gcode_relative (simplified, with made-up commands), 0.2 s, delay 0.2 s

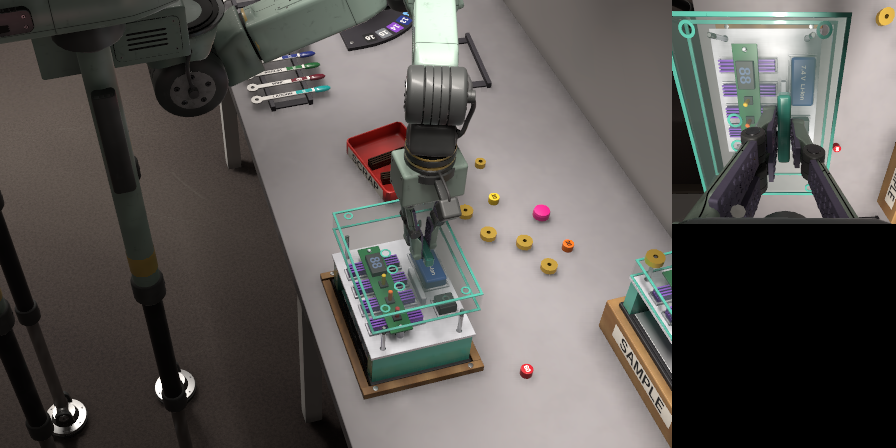R 470 -377 179, 1 0 -100, 100 -1 1, 11. Base. Camera 110 -1181 1135, 20 66 -73, 96 -28 0

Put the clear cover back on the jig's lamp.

G91 G1 X-0.8 Y0.3 Z-5.6 A0.0 B0.0 C0.0 S7.1
